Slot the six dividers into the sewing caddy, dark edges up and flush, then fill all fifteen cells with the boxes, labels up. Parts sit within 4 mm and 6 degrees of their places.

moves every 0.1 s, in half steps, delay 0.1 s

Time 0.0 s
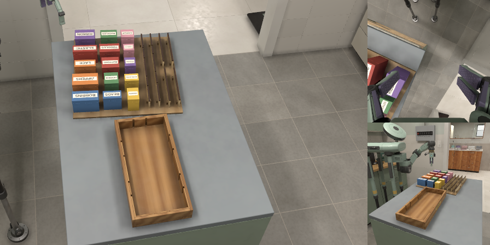C549 R400784618500600500441500581120e319757639

hold
R500494500
R500480500e500482500
R500464500e500464500
R500452500e500454500
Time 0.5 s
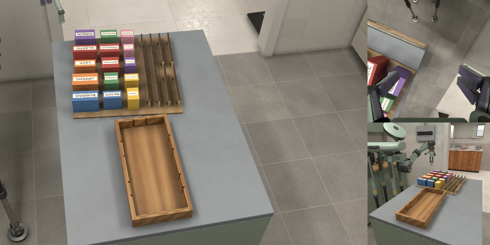C549 R400780618500600500441500581120e319753639

R500450500e502454500
R500454500e500456500
R500458500e500456500
R500470500e496462502
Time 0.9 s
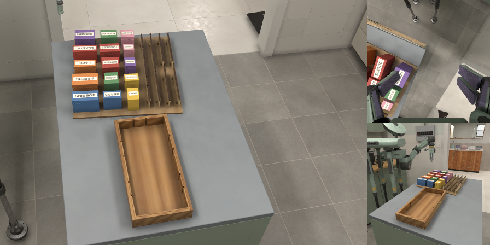C549 R400770618500600500441500581120e319744639

hold
hold
hold
hold
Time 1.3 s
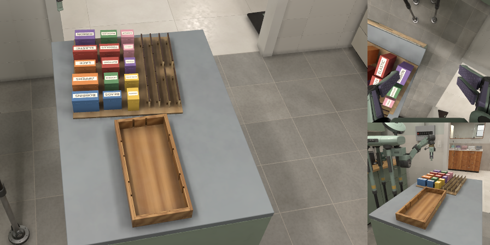C549 R400768618500600500441500581120e319741639

hold
B500499499
B501495492
B503488479
B505479465
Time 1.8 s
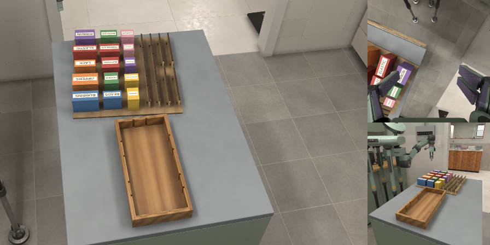C549 R402768616500600500442500582120e324741637

B506471454
B507466446
B508462439
B508461438
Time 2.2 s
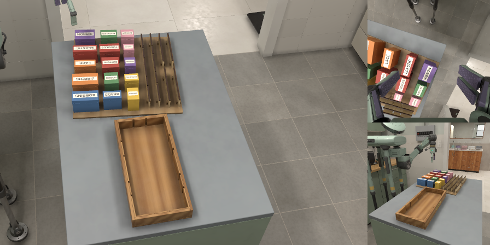C549 R423768591500600500455500589120e350741623

B507462438
B506466444
B506471452
B505477462
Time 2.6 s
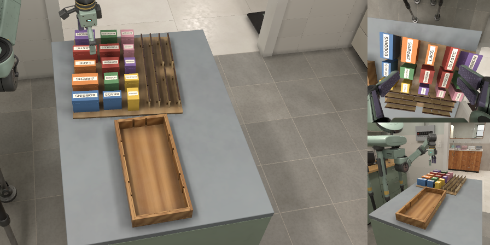C549 R444768558500600500471500596120e377741602

B503485475
B501494489
hold
hold
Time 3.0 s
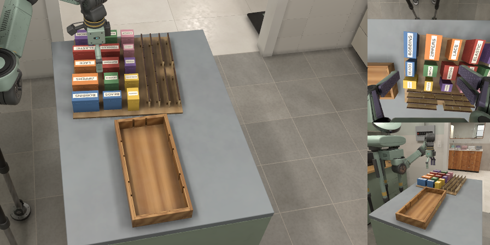C549 R449768545500600501477499597120e383741596

hold
hold
hold
hold
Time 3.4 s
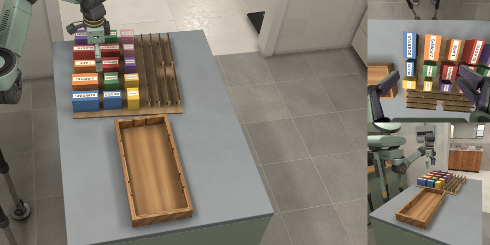C549 R449768545500600500477500597120e383741596

E507501
E529504
E562509
E593514
E614517
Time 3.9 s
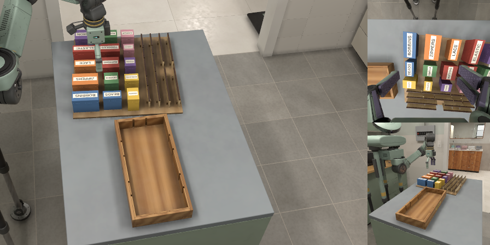C549 R449768545500600500477500597120e383741596

E614517
E596514
E563509
hold
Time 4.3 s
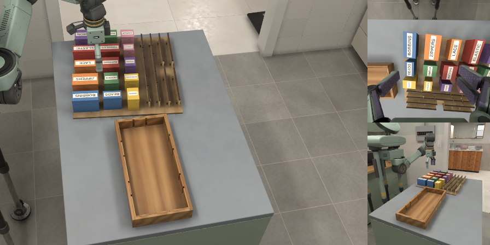C549 R449768545500600500477500597120e383741596

hold
hold
hold
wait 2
R505502504500494500460
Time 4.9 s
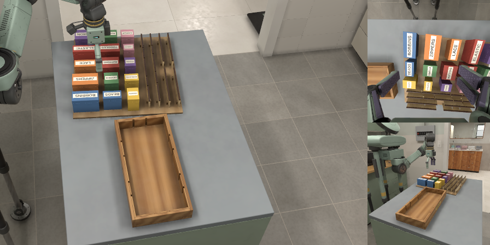C549 R449768545500600500477500597120e383741596

R516506509500486500460
R539514524500466500460
R564520537500444500460
R587530552500424500460
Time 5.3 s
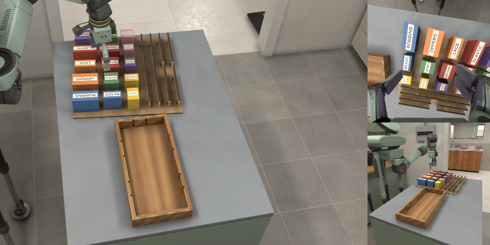C549 R457771550499600500455500589103e385739595

R603536561501410498460e537470481
R608536564501404498460e551480483
R610536565501402498460e569510491
R608540564501404498460
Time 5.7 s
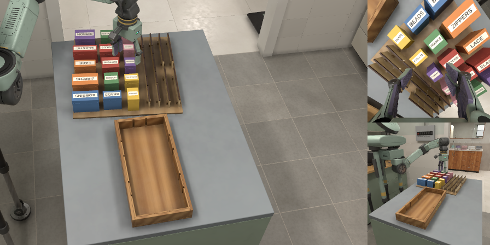C549 R479778563499600499408499540066e397737592

R597542559502412499460
R577540545503432497461
R554540530503452497500
R529532517501474498500
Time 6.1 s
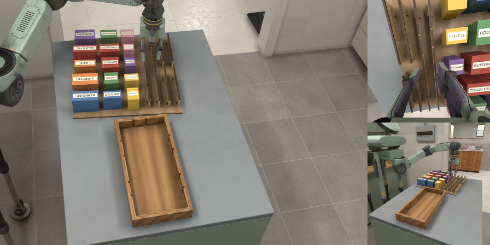C549 R496787573499600499400499490030e409740589

R510518507
R502506501
R500502500
hold
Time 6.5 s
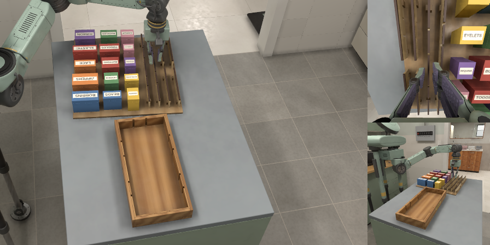C549 R497789574500600499401499486018e409741590

hold
hold
R501506498
R501512498
R500524500502500499500e497502503
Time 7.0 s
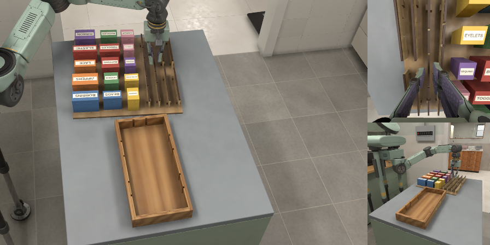C549 R497791573500600499401500486018e409742590

R499534502e496508505
R499542502e496514507
R500540500
R500528500
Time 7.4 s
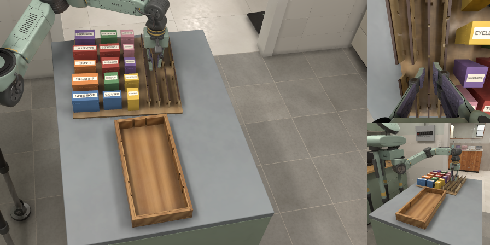C549 R497799574500600501401500486018e409744591

R500516500
R500508500
hold
hold
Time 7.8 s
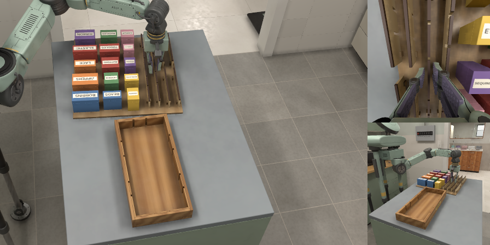C549 R497801574500600501401500486018e409746592

hold
hold
R500500500500500500482
hold
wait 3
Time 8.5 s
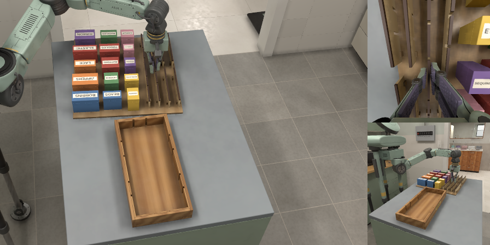C549 R497801574500600501401500486005e409746592

hold
hold
hold
R500492500
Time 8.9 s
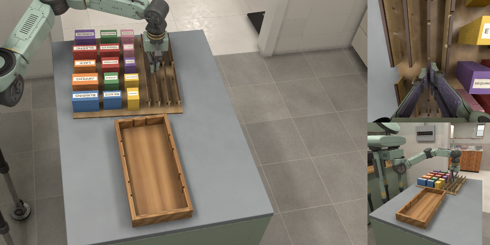C549 R497801574500600501401500486004e409746592

R500482500
R500462500
R501444498
R499432496500504500500e504468485
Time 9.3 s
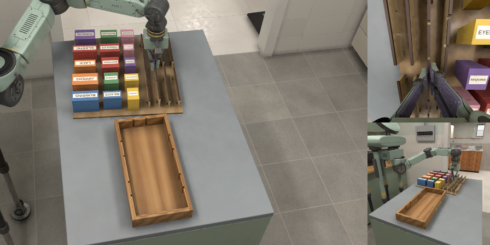C549 R497795574500600500401500486004e409743591

R499430487500510500500e505466483
R499440466500528500500e509474484
R499458439499546502500e517486486
R498480414499566502500e524498488
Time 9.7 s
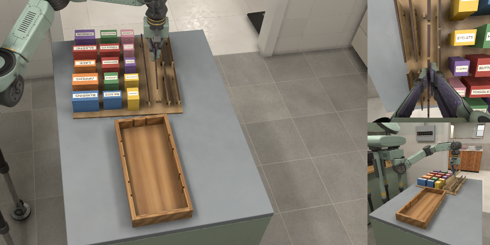C549 R497783570501600500400501496004e409738588

R494494396500582500500e528504489
R495500386500590500500e537510488
R496500384500592500500e544514484
R495500380499594502500e552516478
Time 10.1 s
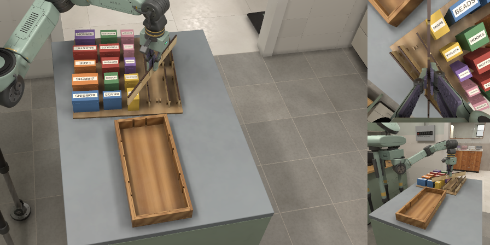C549 R496780547500600501418500557004e418739585

R495500380499594502500e556516472
R494500382498594499500e559514467
R494500382498592499500e561514461
R494500382500592500500e566514452
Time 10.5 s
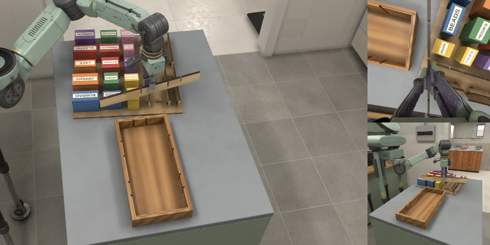C549 R495781521500600500474500597004e431742577

R496500384500592500500e565514446
R496500384500592500500e565516440
R494500382500594500500e565514431
R496502384500592500500e560514428
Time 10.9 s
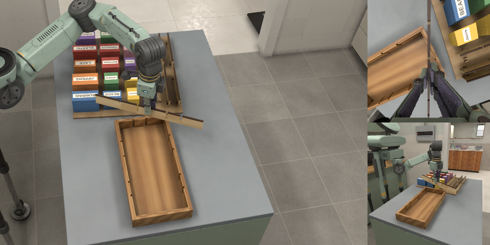C549 R494780496500600501540499591004e445745564

R494504382498592499500e558514421
R495514393498586499500e551518425
R497524403500578500500e543520429
R497536424500560500500e525504449
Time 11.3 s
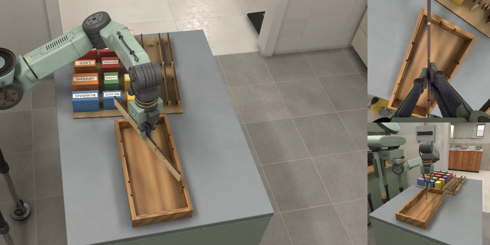C549 R493782472500600500588500547004e456748548

R497540447498540499500e511496470
R499528475498520499500e503498490
R500516492498508499500
R500508500
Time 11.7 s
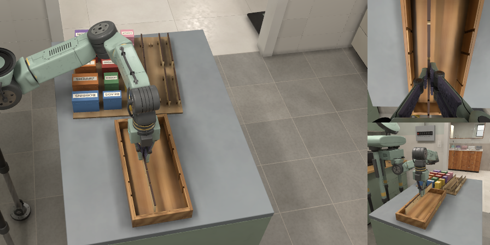C549 R492789463500600501597500523004e458748543

hold
hold
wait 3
R499502502
R499504502
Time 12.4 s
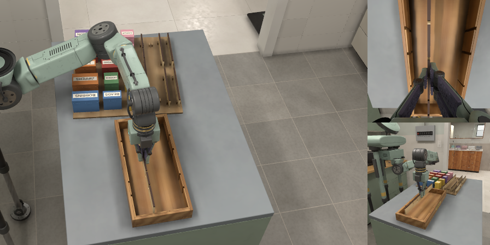C549 R492790463500600500597500523004e458749544

R499506502
R499508502
R499510502
R500510500
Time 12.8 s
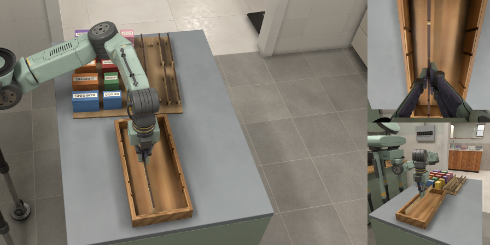C549 R492792463500600500597500523004e458750545

R500510500
R500510500
R500510500
R500512500
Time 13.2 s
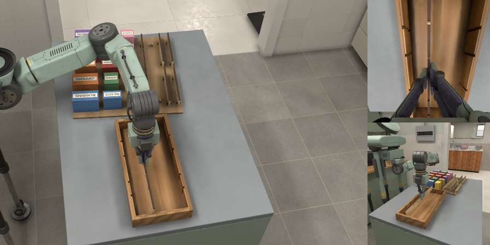C549 R492794463500600500597500523004e458751545

R500512500
R500512500
R500512500
R500512500
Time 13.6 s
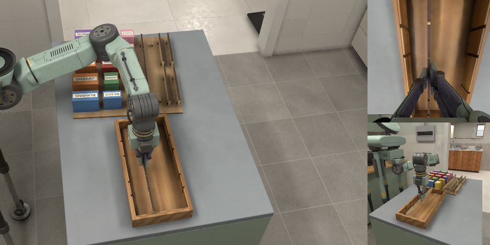C549 R492797463500600500597500523004e458752545

R500512500
R500510500
R500510500
R500510500
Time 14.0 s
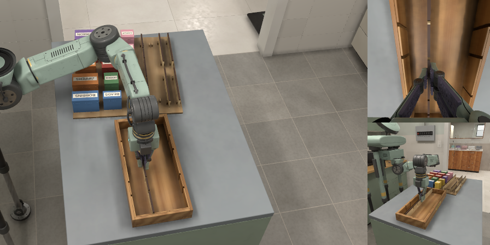C549 R492799463500600500597500523004e459754545

R500512500
R500512500
R500510500
hold
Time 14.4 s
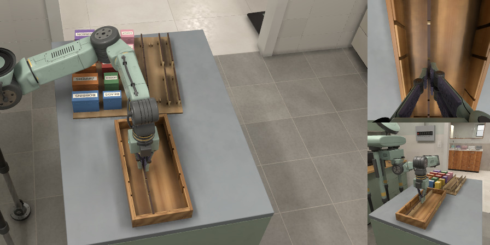C549 R492801463500600500597500523004e459755546

hold
R500500500
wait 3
R500500500500500500510
R500500500500500500507
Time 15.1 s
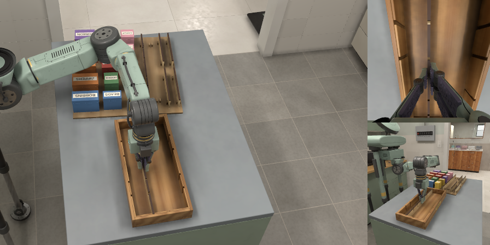C549 R492801463500600500597500523006e459755546

hold
hold
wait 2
R500496500500500500505
R499488502
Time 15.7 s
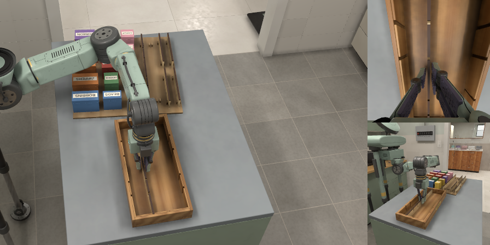C549 R492801463500600500597500523013e459755546

R498466506
R500448515
R499438539
R498440566e470472546
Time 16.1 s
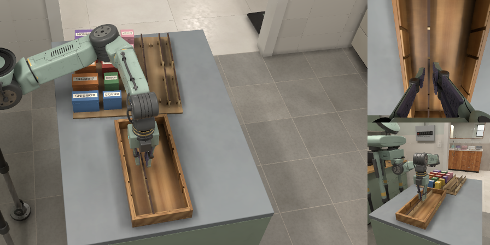C549 R492793465500600500597500523018e457751548

R497456597500502500500e460484568
R497472618500504500500e446492586
R497490628e430482590
R495496632502504501500e425486589
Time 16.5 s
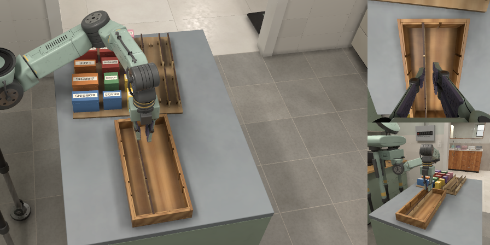C549 R492785487501600499598499521018e445747565

R493500631e431508580
R495500632501504502500e425500574
R497502634e417488566
R495500632502502501500e421496556
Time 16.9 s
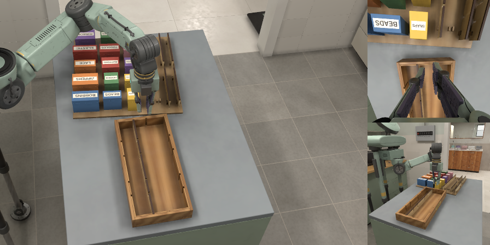C549 R490785515500600500598500519018e429747581

R495500632500504500500e429512550
R496500630500504500500e428500542
R495500632e428488533
R495500627502502501500e440496527
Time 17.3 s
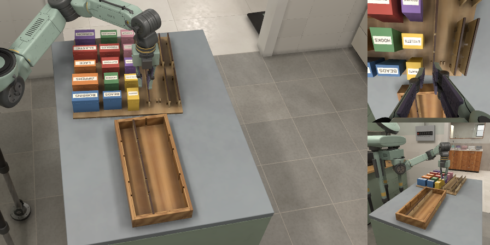C549 R490785540500600499599500517018e417748589

R496504622502504501500e452510524
R498510610e463516519
R497516582
R497522553
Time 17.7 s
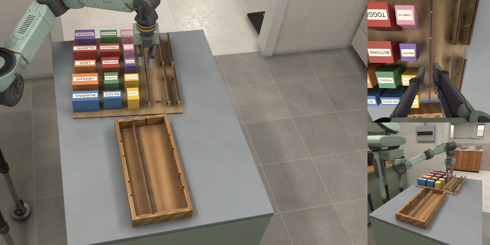C549 R488786568500600499599500515018e405750595

R499520525502502499500
R502514509
hold
R500502500
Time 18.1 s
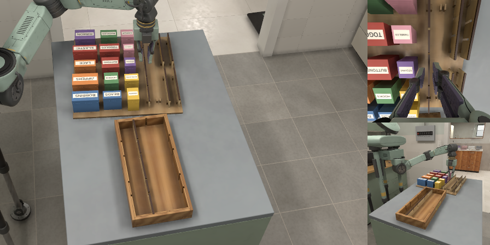C549 R488789573500600500599500514018e404752596

hold
hold
R500506500
R500512500
R500524500
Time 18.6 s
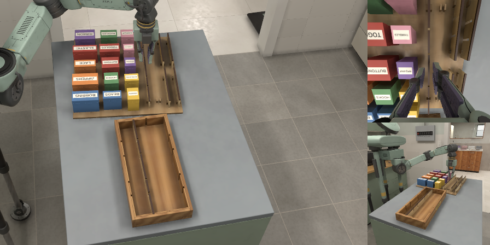C549 R488790573500600500599500514018e404753596

R500536500e496514505
R500542500e496516505
R500540500e496518505
R500530500e499514504
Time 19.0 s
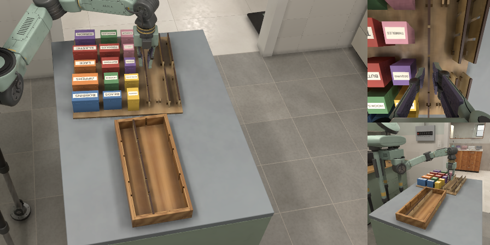C549 R488798573500600500599500514018e403756597

R500518500
hold
R500502500
hold
